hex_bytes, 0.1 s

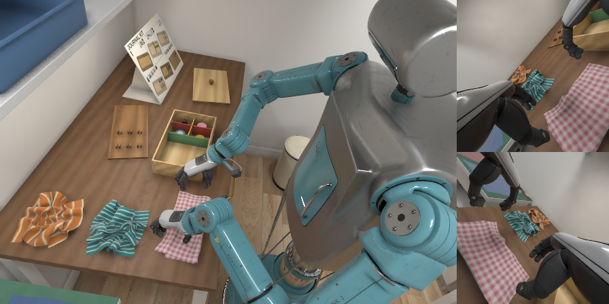R -5 749 587, -1 100 0, -99 0 -13, 56, tips 15 11 124, 21 82 125, 4 82 125. L -48 751 409, 0 100 0, 95 0 -32, 56, tips 15 -11 125, 21 -82 125, 4 -82 125. Base. Camera 853, 10 70 71, 99 -14 0

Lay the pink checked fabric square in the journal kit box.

8127D880680D8157426A18008008008008008008008008008107DD7FB7FF7FD8D36A4800800800800800800800800800800800800
